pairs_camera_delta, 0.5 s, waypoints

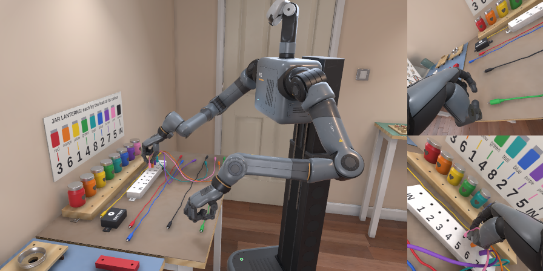R -250 117 1358, -5 95 32, -100 -5 0, 0, tips 24 41 122, 25 60 124, 6 44 75, -13 40 66. L -10 279 941, -1 95 31, 98 -5 18, 7, tips 17 -29 107, 25 -63 109, 6 -44 75, -13 -40 67. Base. Camera 617, 1 -95 -31

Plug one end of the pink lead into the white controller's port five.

R: position x=-1 y=+9 z=+6 rotation rx=-0.1 ry=+0.4 rz=+0.6 thumb thumb_x=+1 thumb_y=+8 thumb_z=-3 index index_x=+0 index_y=-6 index_z=-2 middle middle_x=+0 middle_y=+0 middle_z=+0 ring ring_x=+0 ring_y=+0 ring_z=+0 | L: position x=+0 y=+0 z=+0 grip=+1 thumb thumb_x=+0 thumb_y=-1 thumb_z=+0 index index_x=+0 index_y=+0 index_z=+0 middle middle_x=+0 middle_y=+0 middle_z=+0 ring ring_x=+0 ring_y=+0 ring_z=-1 | base forward=+0 left=+0 turn_left=+0.0
